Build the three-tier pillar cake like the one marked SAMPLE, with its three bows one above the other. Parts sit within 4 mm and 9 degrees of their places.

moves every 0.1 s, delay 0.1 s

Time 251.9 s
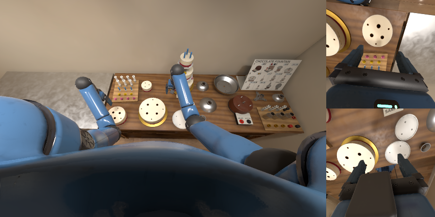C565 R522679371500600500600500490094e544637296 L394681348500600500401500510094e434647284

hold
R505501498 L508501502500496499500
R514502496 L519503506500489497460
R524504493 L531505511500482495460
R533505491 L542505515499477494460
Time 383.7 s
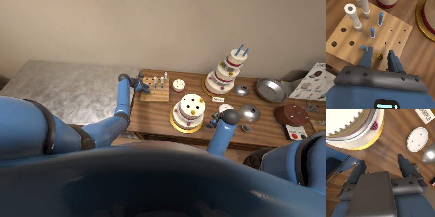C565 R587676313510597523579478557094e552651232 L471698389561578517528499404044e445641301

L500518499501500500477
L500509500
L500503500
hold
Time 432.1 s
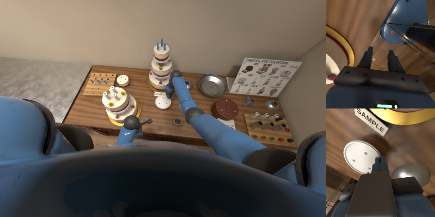C565 R511694374484598487577521561005e542629305 L464691296500600500528500404043e439645221

R474457508500502500500
R473457508
R473457508500501500500
R474458508500502500500
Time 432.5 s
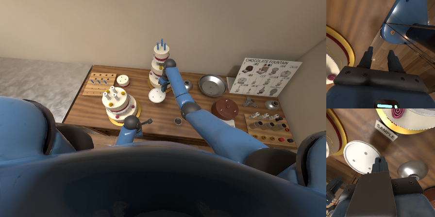C565 R501678377484598487578521559005e537625308 L464691296500600500528500404043e439645221

R474458508
R474457508499501500500
R473457508500501500500
R472458508500502500500
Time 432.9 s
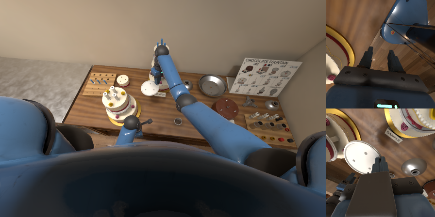C565 R488657381484598488579520557005e528613315 L464691296500600500528500404043e439645221

R470460504
R467462501500502501500
R463468495500502501500
R460474489500502501500
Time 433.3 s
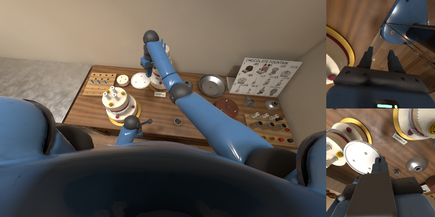C565 R473641381483598488581521555005e520600319 L464691296500600500528500404043e439645221

R457481483500502500500
R456488479500502500500
R456494476500502500500
R457498474500502501500
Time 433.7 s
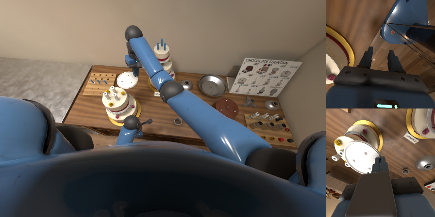C565 R456635374483598489582521553005e512596317 L464691296500600500528500404043e439645221

R458499474500502501500
R459500474500502500500
R458499473500502500500
R459499474500502501500
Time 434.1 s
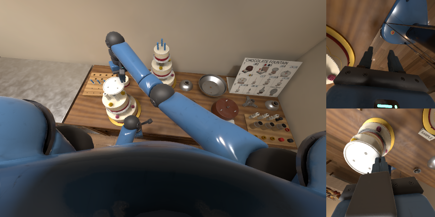C565 R435635360483598489584521550005e499591309 L464691296500600500528500404043e439645221

R467500479
R477499485500501501500
R488499492
hold
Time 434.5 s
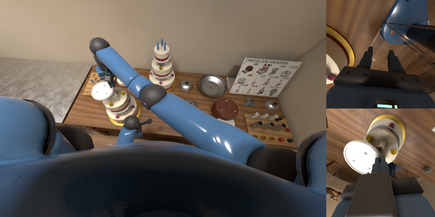C565 R425635353482598490585521548005e494587306 L464691296500600500528500404043e439645221

hold
hold
hold
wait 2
R511503504499500500500
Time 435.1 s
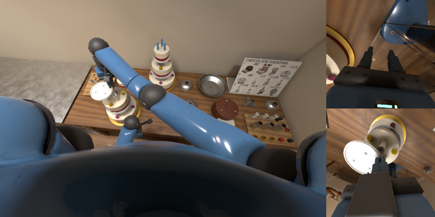C565 R425635353481598490585521548005e494587306 L464691296500600500528500404043e439645221

R522507508
R523511509499499500500
R517514506499499500500
R508513503
